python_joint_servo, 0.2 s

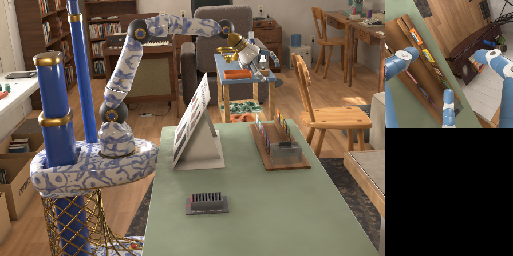R joints 5 17 6 82 -2 39 61, 687 -2 271, 67 1 -74, 38 -87 32, 84, tips 0 -55 147, 41 24 147, -41 23 147. Torso joints 402. Base. Camera 212 -1922 721, 8 94 -32, 99 -10 -6
arm.servo_j([0.095, 0.303, 0.109, 1.428, -0.028, 0.682, 1.056])
arm.gripper.move(0.084)
arm.move_thumb(0.000, -0.055, 0.147)
arm.move_index(0.041, 0.024, 0.147)
arm.move_middle(-0.041, 0.023, 0.147)
torso.move(0.402)
base.move(0.000, 0.000, 0.000)

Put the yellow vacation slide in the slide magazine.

arm.servo_j([0.048, 0.366, 0.064, 1.455, -0.085, 0.610, 1.149])
arm.gripper.move(0.074)
arm.move_thumb(0.000, -0.047, 0.147)
arm.move_index(0.037, 0.021, 0.147)
arm.move_middle(-0.036, 0.021, 0.147)
